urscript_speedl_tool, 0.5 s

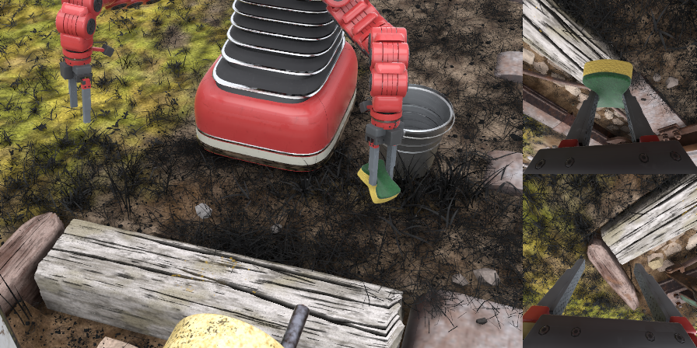R -490 965 1321, -14 98 -16, 56 -6 -83, 80. L 258 1016 1101, -1 96 -27, 86 15 49, 37. Camera 1342, -2 67 74, 100 2 0

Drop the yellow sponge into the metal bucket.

speedl(in_tool([0.000, 0.001, 0.000, 0.00, 0.00, 0.00]), a=5) # right
rq_move(0) # right
speedl(in_tool([0.027, 0.265, -0.028, -0.22, 0.09, -1.00]), a=5) # left
rq_move(143) # left
